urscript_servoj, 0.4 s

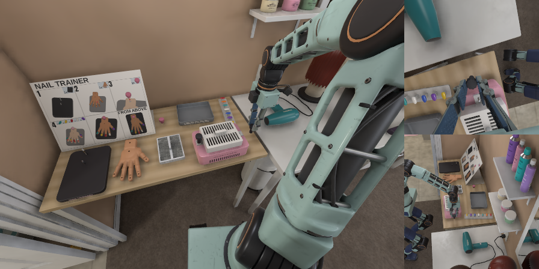R joints 37 24 28 103 -13 57 -105, 482 -118 111, -1 0 -100, -98 -19 1, 25. Torso joints 226. Base. Camera -2 131 600, 66 -3 -75, -5 -100 0
servoj([0.6481, 0.4121, 0.4875, 1.8054, -0.2242, 0.9888, -1.8285])
rq_move(208)
set_torso([0.226])
set_base([0.000, 0.000, 0.0000])

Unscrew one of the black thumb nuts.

servoj([0.5239, 0.4597, 0.3187, 1.8442, -0.1787, 0.8717, -1.1957])
rq_move(217)
